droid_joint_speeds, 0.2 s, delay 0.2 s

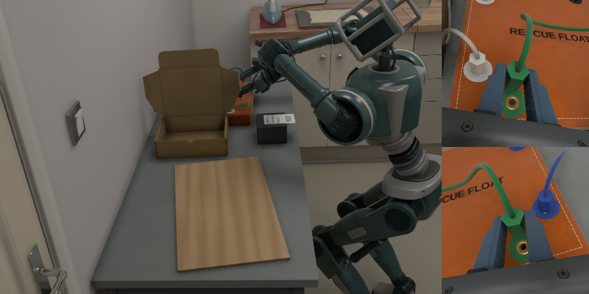R joints 108 30 -114 82 -108 28 44, 687 -82 918, 74 39 -54, 46 -89 -1, 22. L joints 125 3 -128 94 -112 75 118, 587 67 919, 77 35 -53, 42 -91 0, 22. Torso joints 231. Base. Camera -611 1536 1730, 59 -65 -49, -76 -64 -7

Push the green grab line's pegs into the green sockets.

[-0.10, 0.12, 0.02, 0.20, -0.45, -0.04, 0.37, 1.00, -0.10, -0.12, 0.00, -0.03, -0.03, 0.05, 0.10, 1.00, 0.001, 0.000, 0.000, 0.00]
